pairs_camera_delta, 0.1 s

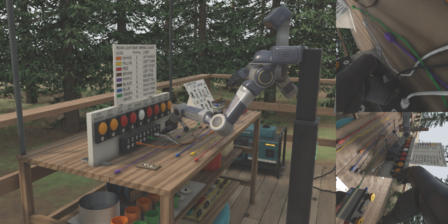R 462 -190 2258, -63 62 46, -46 18 -87, 96, tips 15 -12 123, 21 106 124, 4 106 125, -13 107 122, -28 104 102. L -30 123 1942, -77 54 33, -44 -8 -89, 1, tips 16 -36 123, 16 -59 125, 7 -45 63, -10 -43 55, -22 -42 50. Base. Camera 556, 0 -98 -20

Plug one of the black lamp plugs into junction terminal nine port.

R: position x=+0 y=+0 z=+0 rotation rx=+0.0 ry=+0.0 rz=-0.1 thumb thumb_x=+0 thumb_y=+0 thumb_z=+0 index index_x=+0 index_y=+0 index_z=+0 ring ring_x=+0 ring_y=+0 ring_z=+0 | L: position x=-5 y=-1 z=+1 rotation rx=+0.1 ry=-0.1 rz=+0.1 grip=-1 thumb thumb_x=+1 thumb_y=-17 thumb_z=-6 index index_x=+3 index_y=+17 index_z=-7 middle middle_x=+0 middle_y=+0 middle_z=+0 ring ring_x=+0 ring_y=+0 ring_z=+1 little little_x=+0 little_y=+0 little_z=+0 | base forward=+0 left=+0 turn_left=+0.0
